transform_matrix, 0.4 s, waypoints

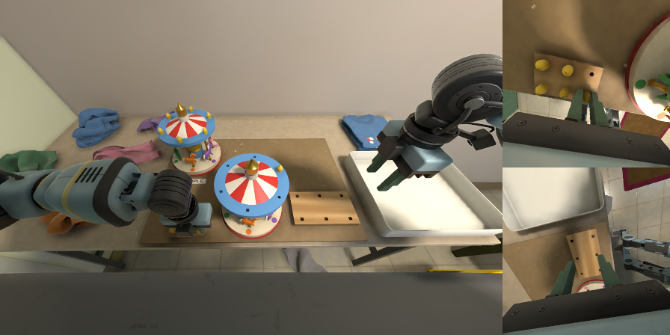R 403 -299 213, 0 0 -100, -100 -1 0, 43. L 341 155 39, -1 0 -100, 0 -100 0, 14. Base. Head 0 51. Camera 176 0 534, 62 0 -78, 0 -100 0
right matrix: 0.012 -1.000 -0.002 0.403 -1.000 -0.012 -0.002 -0.299 0.002 0.002 -1.000 0.213; gripper: 0.043
left matrix: 1.000 -0.002 -0.007 0.341 -0.002 -1.000 -0.005 0.155 -0.007 0.005 -1.000 0.039; gripper: 0.014
base: 0.000 0.000 0.000
head: 0.000 0.898

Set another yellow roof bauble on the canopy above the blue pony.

left matrix: 1.000 -0.002 -0.008 0.341 -0.003 -1.000 -0.009 0.155 -0.008 0.009 -1.000 0.051; gripper: 0.000
base: -0.001 0.000 0.000
head: -0.001 0.886
